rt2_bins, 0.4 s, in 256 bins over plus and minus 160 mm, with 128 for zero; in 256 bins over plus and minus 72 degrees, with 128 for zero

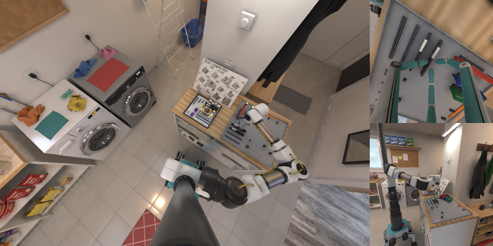R 547 -302 63, 0 0 -100, 98 -20 0, 25, tips 0 -18 199, 16 10 200, -16 10 199. Base. Camera 36 11 1065, 33 14 -93, 37 -93 -1

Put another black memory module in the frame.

0 127 129 120 128 128 128 220 128 128 128 128 128 128 128 128 128 128 128 128
